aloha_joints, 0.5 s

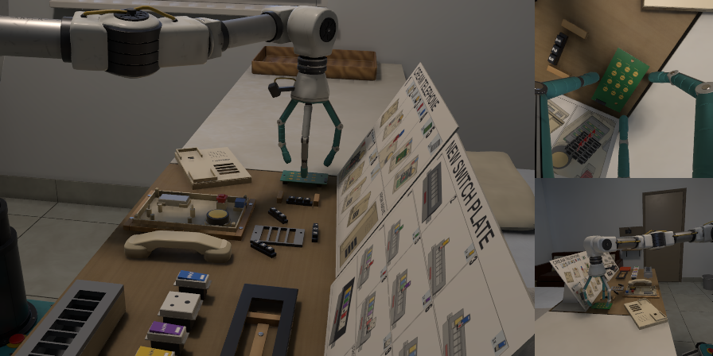R joints 92 -12 -83 42 80 -92 -37, 722 134 820, -1 0 -100, 0 100 0, 83, tips 0 -48 199, 41 24 200, -42 24 199. Torso joints 249. Camera 809 -1050 1295, -13 91 -40, 99 15 2
[1.612, -0.203, -1.440, 0.738, 1.401, -1.607, -0.637, 0.48, 0.000, -0.048, 0.199, 0.041, 0.024, 0.200, -0.042, 0.024, 0.199, 0.249]

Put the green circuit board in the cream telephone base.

[1.604, -0.204, -1.443, 0.738, 1.393, -1.596, -0.635, 0.48, 0.000, -0.048, 0.199, 0.041, 0.024, 0.200, -0.042, 0.024, 0.199, 0.249]
